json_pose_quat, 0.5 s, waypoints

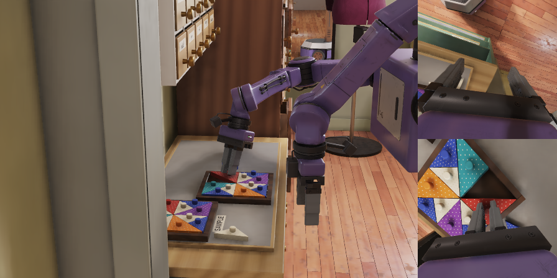R 537 -139 48, 23 23 -95, 73 -68 1, 15. L 390 310 124, 0 0 -100, 0 100 0, 94. Base. Camera 612 1492 666, -1 -95 -31, -100 2 -2
{"right": {"position": [0.537, -0.139, 0.048], "rotation": [0.061, -0.904, -0.394, -0.154], "gripper": 0.015}, "left": {"position": [0.390, 0.310, 0.124], "rotation": [0.001, 0.000, 1.000, 0.000], "gripper": 0.094}, "base": [0.000, 0.000, 0.000]}

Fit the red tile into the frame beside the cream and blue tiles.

{"right": {"position": [0.537, -0.139, 0.057], "rotation": [0.058, -0.905, -0.394, -0.152], "gripper": 0.030}}
